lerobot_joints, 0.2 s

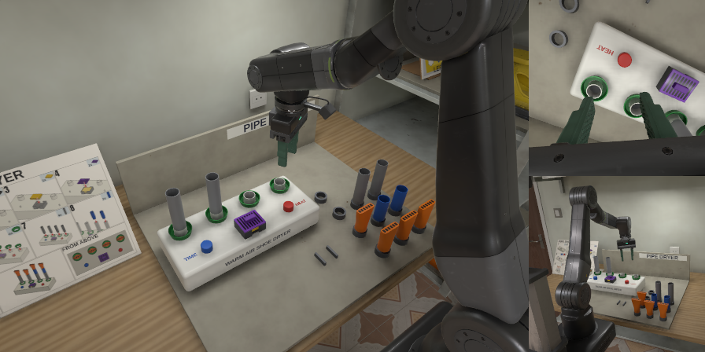R joints -5 35 77 0 68 -25, 583 -18 243, 0 0 -100, -50 87 0, 50. Torso joints 506. Base. Camera 44 415 743, 64 -43 -63, -56 -83 0
{"j1.pos": -5.1, "j2.pos": 34.5, "j3.pos": 77.5, "j4.pos": 0.2, "j5.pos": 67.9, "j6.pos": -25.0, "grip.pos": 45, "t1.pos": 505.8, "forward.pos": 0.0, "left.pos": 0.0, "turn_left.pos": 0.0}

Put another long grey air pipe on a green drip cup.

{"j1.pos": 0.4, "j2.pos": 34.0, "j3.pos": 80.5, "j4.pos": -0.1, "j5.pos": 65.4, "j6.pos": -30.3, "grip.pos": 45, "t1.pos": 505.8, "forward.pos": 0.0, "left.pos": 0.0, "turn_left.pos": 0.0}
